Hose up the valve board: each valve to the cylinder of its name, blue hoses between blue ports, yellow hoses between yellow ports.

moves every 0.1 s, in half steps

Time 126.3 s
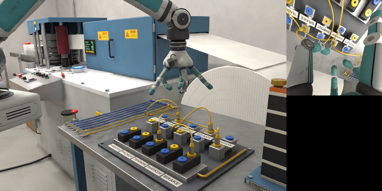C516 R532555466500600500475500597046t500470634i612463630m519525633r481525633l388464630e441453439

R497446499t500503497i498501501m498497498r502497498l500500499
R497464499t500498500i500500499m499499500r501499500l499500499
R497484499t500501500i501500499
Rt500503499i499500501m496495497r504495497l499500499
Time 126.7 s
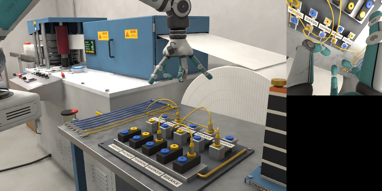C516 R531547466500600500475500597042t500470633i612464630m517523632r483523633l390464632e439452438

Rt500499500i501500499m500500501r500499500l497499497
Rt500501500m500499500r501499500
Rt500499501m502502501r498502501
R499498507499498498500i501500500
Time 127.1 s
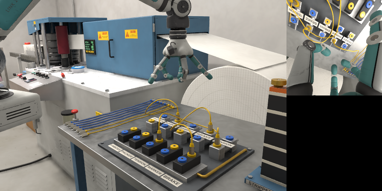C516 R531547466500600500475500597039t500472632i612464629m516522632r484522632l390464632e439452438

R503500533497488499500l496499496
R505502563497476499500
R507506590495460498500
R509506609492444497500
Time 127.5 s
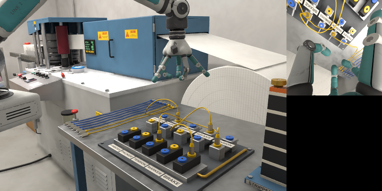C516 R533548479501600498458503591040t500472633i613464629m517523632r483523632l389464631e442456444

R509506615493434494500
R508506612492430492500
R507504605494428492500
R508506603496428491500
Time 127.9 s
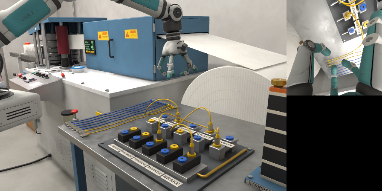C516 R535550504508599494418510556041t500472633i613464630m517523632r483523632l389464631e445465457

R507506601497428488500
R507510601497428488500
R508516603500428489500
R507528601502428488500
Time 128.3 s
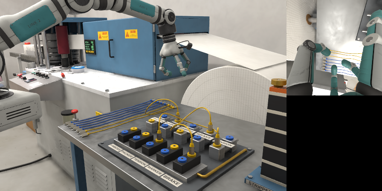C516 R538553528518598499402518504041t500472633i613464630m517523632r483523632l389464631e446475468

R507548590502430490500
R507570573502438490500
R505594539503450492500
R501602508505464496500
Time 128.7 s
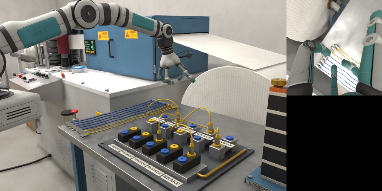C516 R539568544523597509412524458041t500472633i613464630m517523632r483523632l389464631e448487474

R500594494504482498500
R500576494
R501556497
R499538498
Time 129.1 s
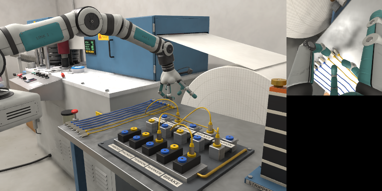C516 R540586544522597512416525452041t500472633i613464630m517523632r483523632l389464631e450494475

R499518498
hold
hold
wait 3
R498498496
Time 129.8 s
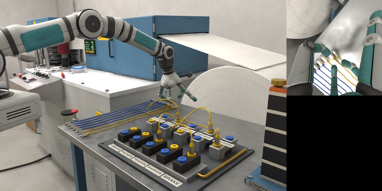C516 R540588544522597512416526452041t500472633i613464630m517523632r483523632l389464631e450495475

hold
hold
R499502498
R498522501
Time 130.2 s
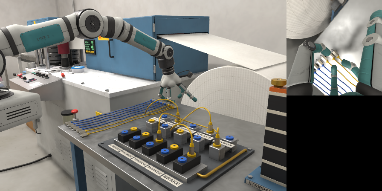C516 R540589544522597512416526452041t500472633i613464630m517523632r483523632l389464631e450495475

R498540501501502497500
R498538501
R497524499
R497512499
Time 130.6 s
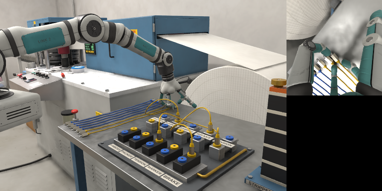C516 R540596544523596513416527453040t500472633i613464630m517523632r483523632l389464631e451499476

R499506498t500502500m499499501l498499498
R499504498t500505500m497497501
Rt500505500r500501501
R497502499t500505500m497496500
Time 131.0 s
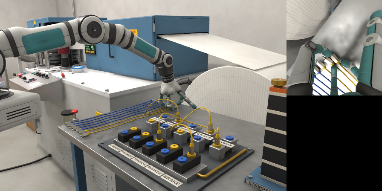C516 R540597544523596513416527453036t500476633i613464630m515521633r483522631l389464631e451500476

R499502498t500504500m497495499
R499502498t500504500m497495499
Rt500504500m497496500
R498494496t500504500m497496500
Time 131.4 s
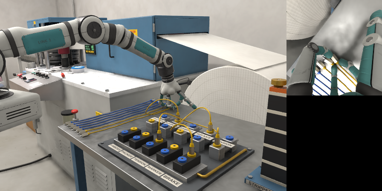C516 R540598544523596513416527453028t500480633i613464630m512516632r484522631l388464630e451500476

R498484496t500504500m497496500
R499468498t500505500m497496500
R497454499t500505500m497496500
R497452499t500505500m497496500
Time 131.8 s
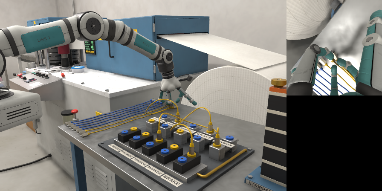C516 R540592544523596513416527453022t500486633i613464630m509512633r483523633l388464630e450496475

R497462499t500505500m497496500
R499478498t500505500m497496500
Rt500505500m497496500
Rt500505500m496495501
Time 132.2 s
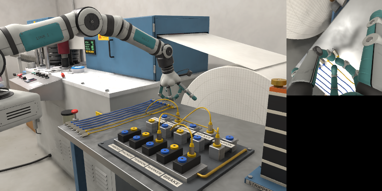C516 R540587544523596513416527453014t500492633i613464630m506507633r483523633l388464630e450493475

Rt500501500m499499499r501499500
Rt500503498i499500501m498497497r502496499l500500499
Rt500503499i500500499m498496500r502497500l499499499
Rr503496500
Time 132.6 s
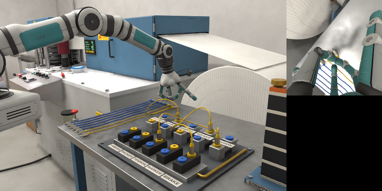C516 R540587544523596513416527453010t500494633i612464630m504506633r485521632l390464632e450493475

Rt500502500r503497500
Rt500494499m503504497r508490500
Rt500491498i502499498m506508497r504494500l499500499
Rt500488499i502499498m508511499r501498500
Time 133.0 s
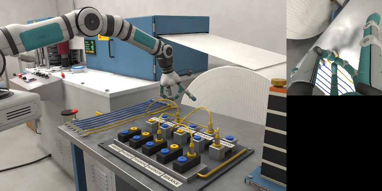C516 R540587544523596513416527453009t500489633i609465633m506508633r490514633l388463630e450493475

Rt500488500m508511500r496504500
Rt500488500m507510500r494508500l498500498
Rt500490500i504499496m506509499r494508500
hold
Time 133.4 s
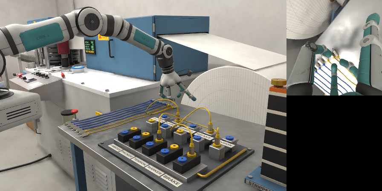C516 R540587544523596513416527453033t500475633i608465633m514519633r486520633l389464631e450493475

hold
Rl497499497
hold
hold
Rl498499498
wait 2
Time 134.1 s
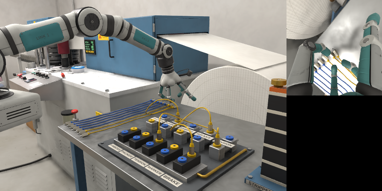C516 R540587544523596513416527453040t500472633i609465633m516523633r483523633l387463629e450493475

R498528501501504502500
R498554501501506502500
R498550501
R498524501500502500500
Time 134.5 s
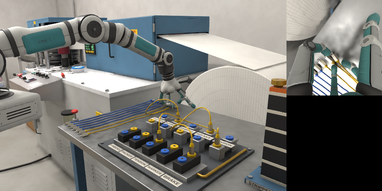C516 R540596544523597512414526455040t500472633i609465633m516523633r483523633l387463629e451499476

R497512499
R497506497t500502500m499498500r501499500
R499502498t500506500m497496500r500500501
R499502498r500501501
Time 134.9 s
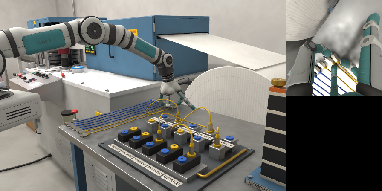C516 R539598544523597512414526456036t500475633i609465633m515521633r484522632l387463629e451501476

R499502498t500505500m497496500
R499502498t500504500m497496500
Rt500504500m497496500
Rt500505500m497496500
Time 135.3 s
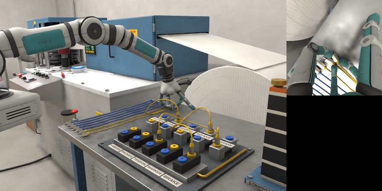C516 R539598544523597512414526456030t500480633i609465633m512517633r484522632l387463629e451501476

R499494498t500501499m499499499r501499501l501500501
R499484498t500503497i502499498m498497497r503497499l502501502
R499468498t500504497i499500500m497496497r504496498l505502505
R499454498i497501502r503496498l507502506
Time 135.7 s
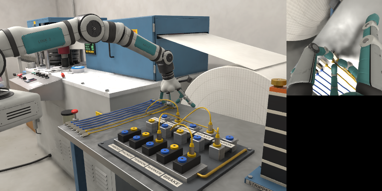C516 R540593544523597512414526456022t500484631i607465635m510514631r486519631l389464631e451499476

R497454497t500503499i496501503m498497499l507502506
R497464497t500498502i508497493m501501502r499501502l497499497
R499478498t500501502m499499502r501499502
R500492500t500502502m499498502r502498502l494498494
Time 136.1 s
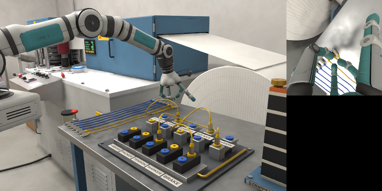C516 R539587544523597512414526456020t500485632i610464632m509513632r487518632l389464631e450494475

Rt500504501m498497501r502497501
Rt500505500m497496500r503496500
Rt500505500m497496500r503496500
Rt500505500m497496500r503496500
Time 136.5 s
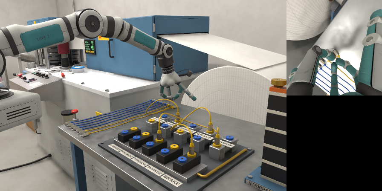C516 R540587544523597512414526456009t500490632i613463629m506509633r490514633l388463629e450495475

Rt500505500m497496500r503496500
Rt500505500m497495501r503496500
Rt500496500m501502500
Rt500491500m504506499r500501499
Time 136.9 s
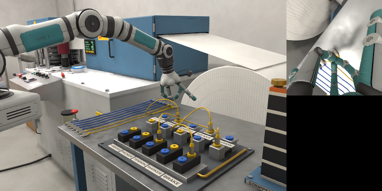C516 R540587544523597512414526456004t500492633i613463629m506507634r492511634l387463629e450495475

Rt500488499m506509498r497504499
Rt500488500m507510499r495507499
Rt500489500m507510500r493509500
Rt500489500m507510500r493509500
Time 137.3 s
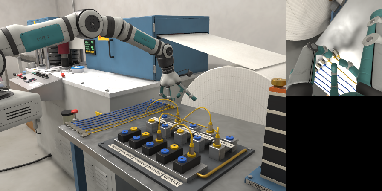C516 R540587544523597512414526456028t500477633i613463629m513518632r487518632l387463629e450495475

hold
hold
hold
hold
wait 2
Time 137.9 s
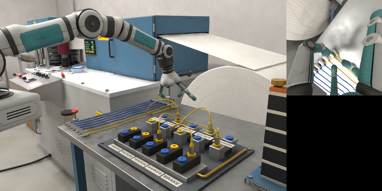C516 R540587544523597512414526456041t500471632i613463629m517523632r483523632l387463629e450495475

R499526498
R501552497500502500500
R501548497
R500524500
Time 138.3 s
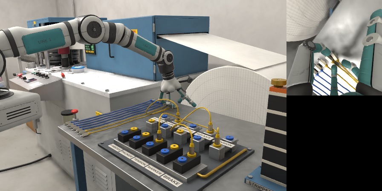C516 R540595544522597511414525456041t500471632i613463629m517523632r483523632l387463629e451500476

R497510499
R497506499t500502500m499499500r501499500
R499504498t500506500m497496500r500500501
R499502498
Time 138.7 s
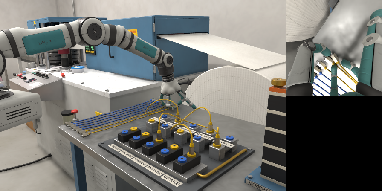C516 R540597544523597512414526456038t500473633i613463629m516522632r484522632l387463629e451501476

R499502498t500505500m497496500
Rt500504500m497496500r500501501
Rt500504500m497496500
Rt500504500m497496500
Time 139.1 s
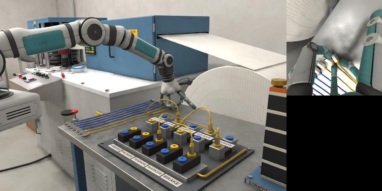C516 R540598544523597512414525456030t500479632i613463629m513518632r484522632l387463629e451502476

R499494498t500504500m497496500
R498484496t500500499m499499499r501500500
R497468497t500502498i498501502m498498498r502497499l501500502
R497454499t500502498i495502505m499498498l504501504
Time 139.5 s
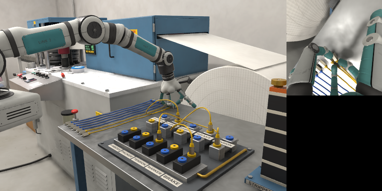C516 R540594544523597512414526456026t500482632i613463629m511515632r485522632l387463629e451499476

R497454499t500503499i493503506m498498499r502496499l506502505
R499464498t500499501i501500499m500500501r500500501l499500499
R499480498t500502502m499498501r502498501
Rt500503501i505498495m498497501r502497501
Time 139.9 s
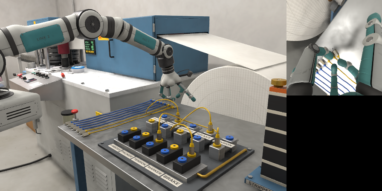C516 R540587544523597512414526456022t500483632i610464632m510514632r486519632l389464631e450495475

Rt500504501
Rt500505500m497496500r503496500
Rt500504500m497496500r503496500
Rt500505500m497496500r503496500
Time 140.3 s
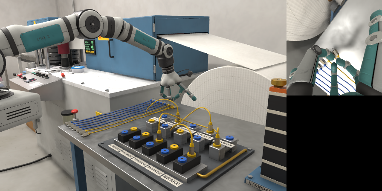C516 R540587544523597512414526456012t500489632i612463629m507510632r489515633l387464629e450495475

Rt500505500m497496500r503496500
Rt500505500m497496501r503496500
Rt500501500m499499501
Rt500492500m504505500r500500499
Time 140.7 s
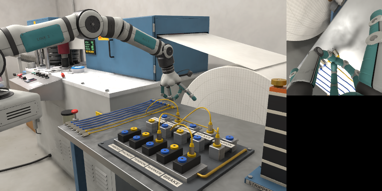C516 R540587544523597512414526456003t500493633i613463629m505506634r491511633l387464629e450495475

Rt500488500m506509499r498504500
Rt500487500m508511499r496507500
Rt500488500m508511500r494509500
Rt500489500m507510500r493509500
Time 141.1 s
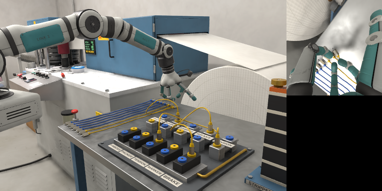C516 R540587544523597512414526456024t500479633i613463629m512516632r488516633l387464629e450495475

hold
hold
hold
hold
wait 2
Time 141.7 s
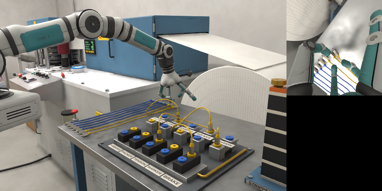C516 R540587544523597512414526456040t500472633i613463629m516523633r483523633l387464629e450495475

R510506498504506500500
R523516497509510501500
R525518498509510501500
R519516499509508501500
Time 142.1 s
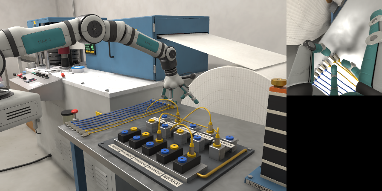C516 R544590544523596515411527463040t500472633i613463629m516523633r483523633l387464629e452500475

R510516498
R504518498
R499514498
R497506499
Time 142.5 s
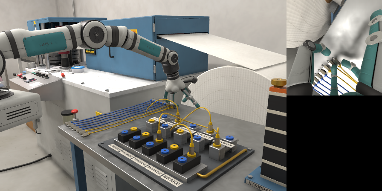C516 R545594544523596517410527465040t500472633i613463629m516523633r483523633l387464629e453504475

R500500496
R501500491
R504500488
R505502485
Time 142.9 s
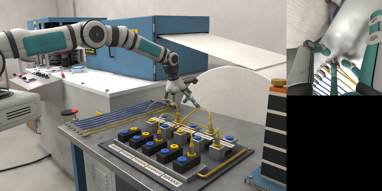C516 R546595543523596517411528465040t500472633i613463629m516523633r483522632l387464629e454503474

R506502482r500501500
R506502482
R508502482r501502501
R507500480r501503501
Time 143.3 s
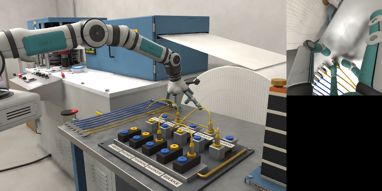C516 R548595540523596517411528465040t500472633i613463629m516523633r483521632l387464629e455503472

R504492488
R498484496r501503502
R493472499r500501501
R488466496r500499500
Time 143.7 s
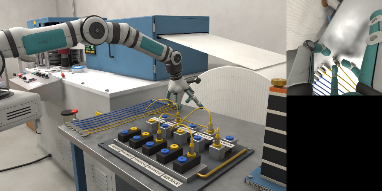C516 R548592538523596517410528465041t500472633i613463629m516523633r484524633l387464629e454499472

R479470496493500499500
R472480496486498497500
R482490499488498498500
hold
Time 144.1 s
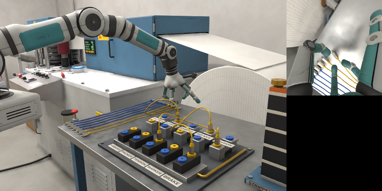C516 R544588538524596510411526462040t500472633i613463629m516523633r484523633l387464629e452494473

hold
hold
R493524503500502500500
R488546507500504500500
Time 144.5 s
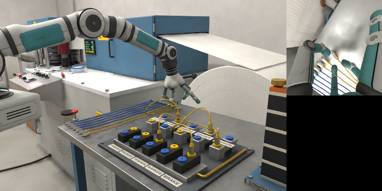C516 R543590538524597510411526463040t500472633i613463629m516523633r484523633l387464629e452495473

R492542506500504500500
R498522501
R499512498
R499506498t500502500m499499500r501498500
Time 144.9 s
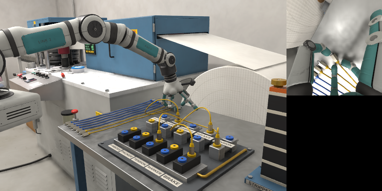C516 R543597539524597509410526464040t500472633i613463629m516523633r484523633l387464629e452499474

R497502499t500505500m497496500r503496500
R497502499t500505500r503496500
Rt500505500m497496500r503496500
R499502498t500504500m497496500r503496500
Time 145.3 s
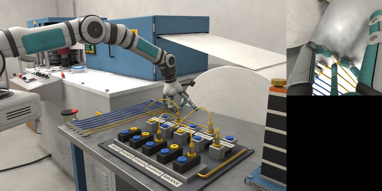C516 R542598539524597509410526464031t500477633i613463629m514519633r486520633l387464629e452500475

Rt500504500m497496500r503496500
Rt500504500m497496500r503496500
R498494496t500505500m497496500r503496500
R498484496t500500499m499498500r503496500
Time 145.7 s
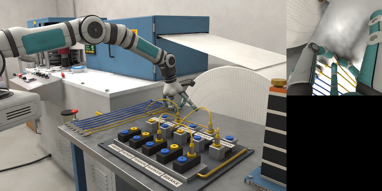C516 R542598539524597509410526464022t500481633i613463629m511515633r488516633l387464629e452500474

R499466498t500502498i499500501m498498498r502498498l501500501
R500452500t500505497i497501503m496496497r503496497l504501504
R499452498t500507497i495502505m496495496r503496496l506502505
R497464497i494502505m495495496r504495496l506502505
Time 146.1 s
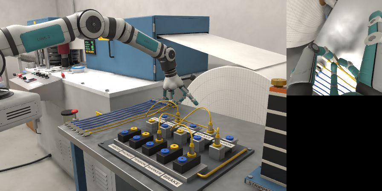C516 R543589539524597509410526464020t500483633i610464631m512514633r488514633l390464632e451495474

R497478499t500506496i494502505l506502505
Rt500505496i494502505l506502505
Ri494502505l506502505
R499498498i494502504l506502504
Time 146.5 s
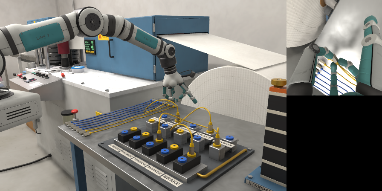C516 R543587539524597509410526464020t500483633i604466637m512514633r488514633l397467638e451493473

Ri494502504l506502504
Ri494502504l505502503
Ri493502504r506496496l506502503
hold
